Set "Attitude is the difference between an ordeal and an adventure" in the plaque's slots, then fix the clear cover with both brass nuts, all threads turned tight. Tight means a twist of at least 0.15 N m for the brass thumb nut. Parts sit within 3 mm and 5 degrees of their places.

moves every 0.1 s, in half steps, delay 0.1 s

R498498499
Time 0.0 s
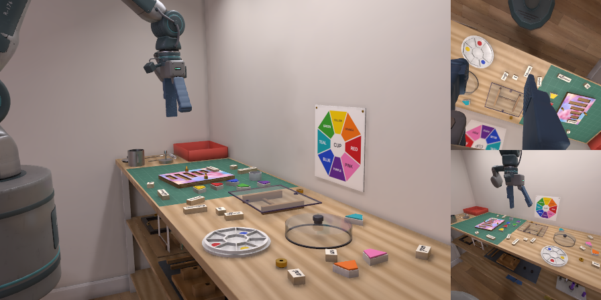C509 R460523557500600500452500588090e396411505

E510503
E535510
E569519
E600527
E616532
E612531
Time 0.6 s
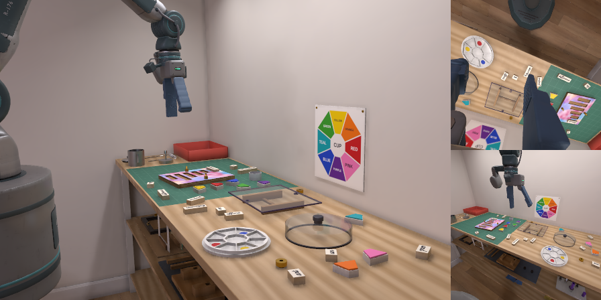C509 R460523557500600500452500588090e397411505

E587524
hold
hold
hold
hold
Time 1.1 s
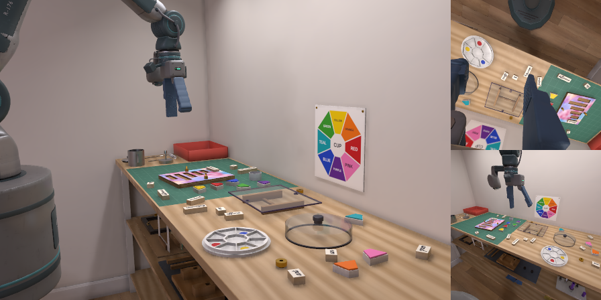C509 R460523557500600500452500588090e397411505

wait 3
R499498497
R499506497e504510502
R499516497e504520502
R496528498e502532501
R498536499e502540501
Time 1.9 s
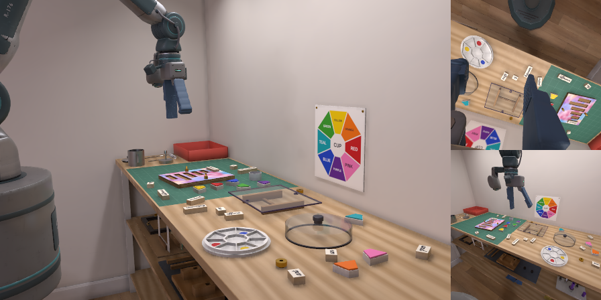C509 R461524557500600500452500588090e397412505

R498546499e505546503
R499552497e506548506
R497548496e505546503
R497542496e504544502
R498538499e504544502
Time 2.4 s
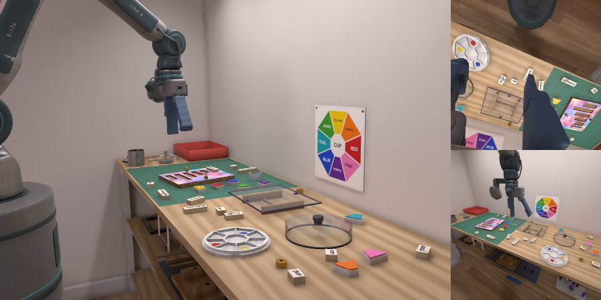C509 R461537557499600500452500588090e397423505

R498538499e502544501
R498540499e504546502
R499542497e504546502
R499540497e504546502
R498540499e502546501
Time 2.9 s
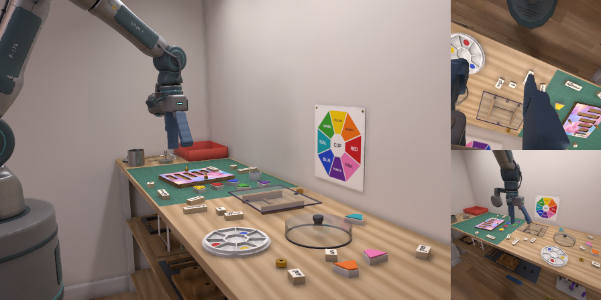C509 R460546557500600500452500588090e397434505

R498540499e502546501
R498542499e504546502
R499542497e504546502
R499544497e504546502
R499544497e504546502
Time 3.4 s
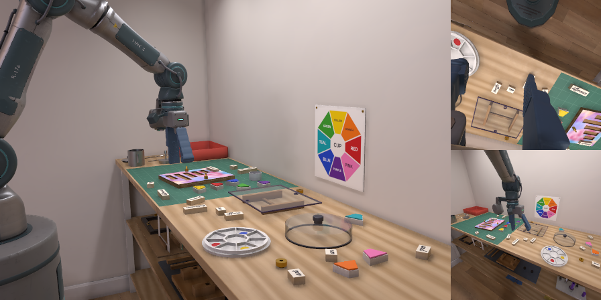C509 R461559557500600500452500588090e397446505

R498540499e502546501
R498540499e502546501
R498540499e502546501
R498538499e502544501
R498528499e498542499
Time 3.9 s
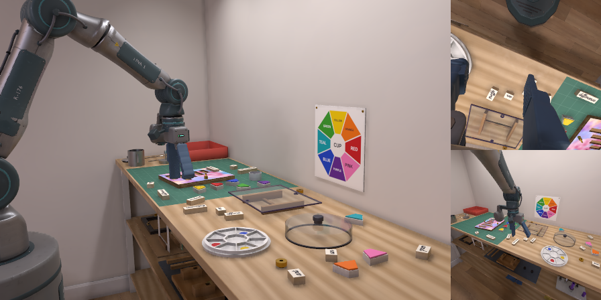C509 R460570557500600500452500588090e397457505

R498514499e498528499
R499504497
hold
hold
R498500499
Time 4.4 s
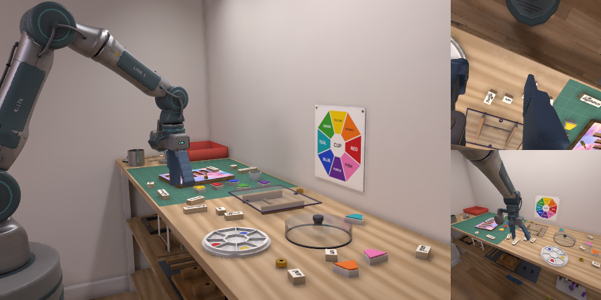C509 R460574557500600500452500588090e396463505

hold
B500501500
B502504500
B505511500
B508518500
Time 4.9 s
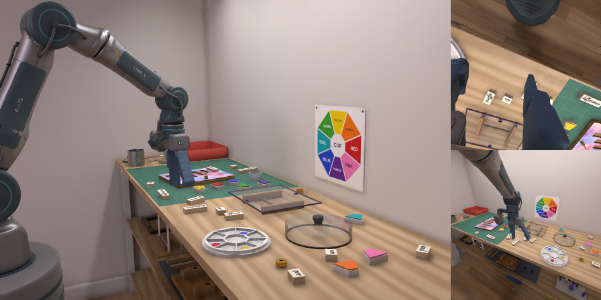C509 R460574557500600500452500588090e396463505

B511526500
B514532500
B517538500
B520544500
B523550500
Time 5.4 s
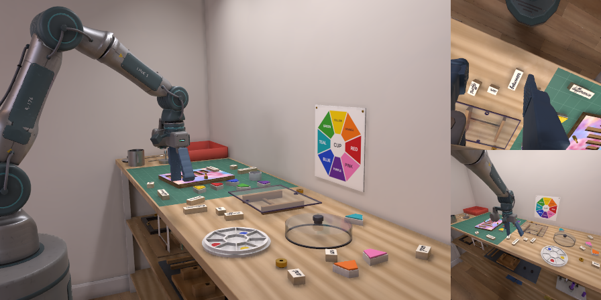C509 R459575574500600500452500588090e395463520

B525555500
B526559500
B528563500
B529566500
B530568500
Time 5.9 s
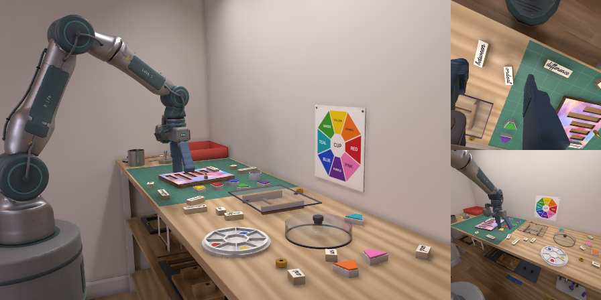C509 R456575607500600500452500588090e393463551

B530569500
B531570500
B531570500
B531569500
B530567500
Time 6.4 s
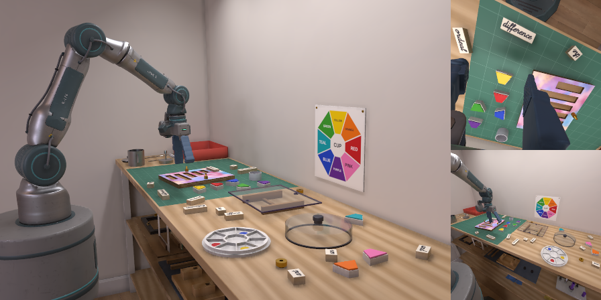C509 R453575646500600500452500588090e390463590

B529565500
B528562500
B526558500
B524554500
B522549500
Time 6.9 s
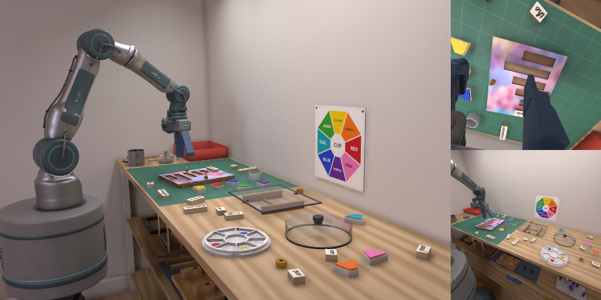C509 R450575681500600500452500588090e387463626

B519544500
B516538500
B514531500
B511524500
B508517500
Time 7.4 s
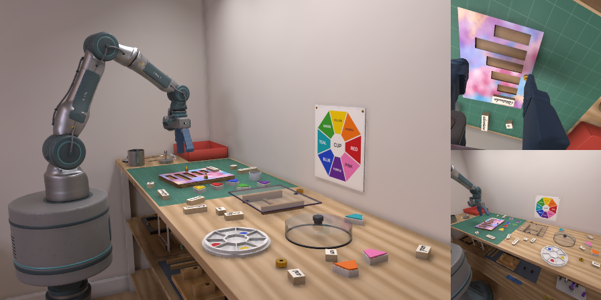C509 R448575703500600500452500588090e385463649

B504510500
hold
hold
hold
hold
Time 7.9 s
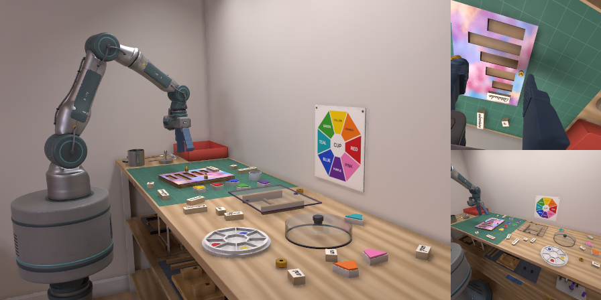C509 R448575706500600500452500588090e384463654

R505490503502498496460
R515480506507494492460
R538472519509490489460
R561474530508486486500
R585482544507484488460
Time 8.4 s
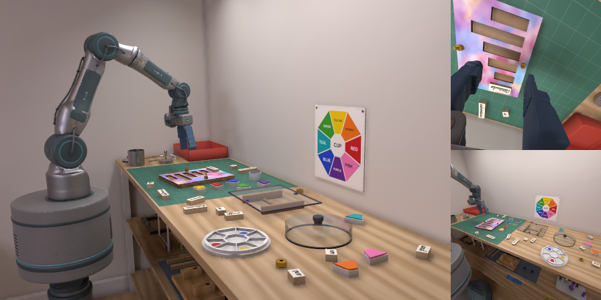C509 R453571709505600504448499585061e384462653

R598490551505484489481
R604498554504486491500
R599504554502486494500
R593512550501486496500
R585518545498486499500
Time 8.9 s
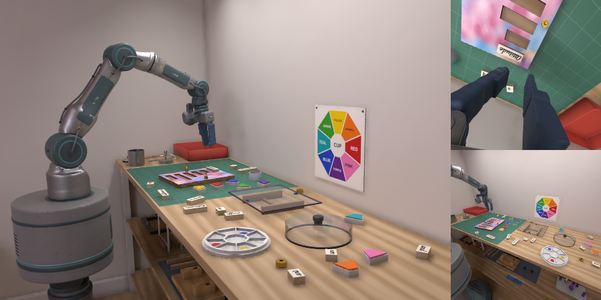C509 R476570721511599508438500578032e398472662

R576524537497488500500
R567528533496490502500
R558534529496490504500
R550540526494490506500
R540546520494492506500
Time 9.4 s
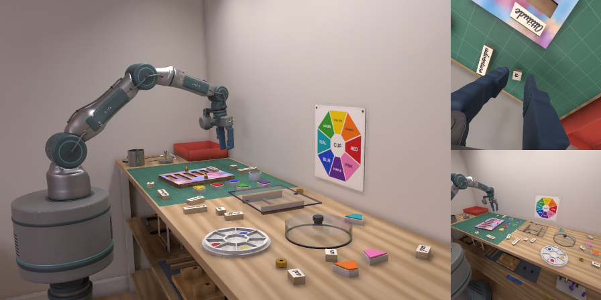C509 R495577731508600506430501571032e415490673

R529548516494494506500
R520546509494494506500
R513546505496494507500
R504536502
R501524499499498501500
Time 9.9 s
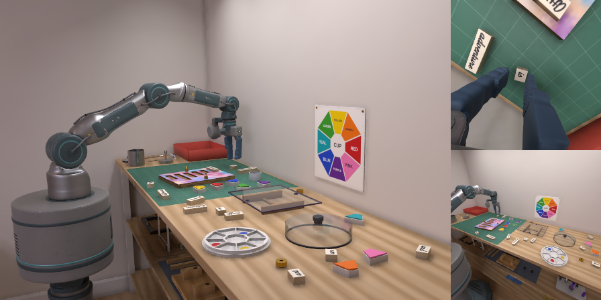C509 R503591735501600501425500566032e425510680

hold
hold
R499496498500500500500
hold
hold
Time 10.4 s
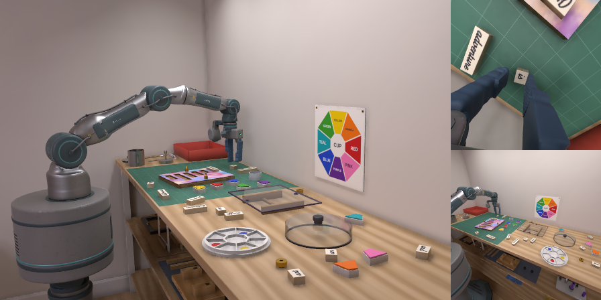C509 R503593735500600500424500566032e426512681

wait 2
R496496498
R495496497
hold
R497496497
hold
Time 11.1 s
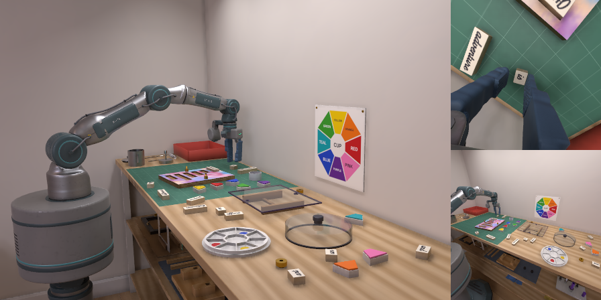C509 R503592735500600500424500566032e426512681

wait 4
R498506501
R498514504
R500528506
R500534503
R499530498
